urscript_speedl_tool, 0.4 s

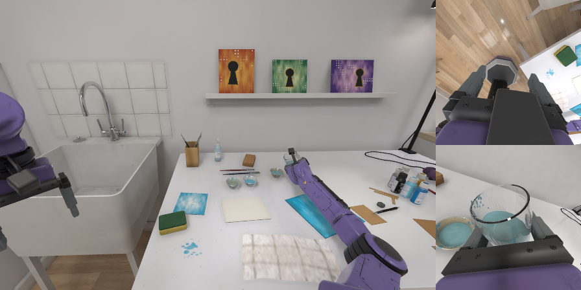R 399 457 797, 32 29 90, 81 -58 -10, 78. L -345 279 254, 0 100 0, 68 0 73, 94. Camera 533, 0 40 92, 100 0 0

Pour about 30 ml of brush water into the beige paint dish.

speedl(in_tool([-0.033, 0.058, -0.018, 0.23, -0.01, 0.60]), a=5) # right
rq_move(92) # right
speedl(in_tool([0.000, 0.000, 0.000, 0.00, 0.00, 0.00]), a=5) # left
rq_move(0) # left
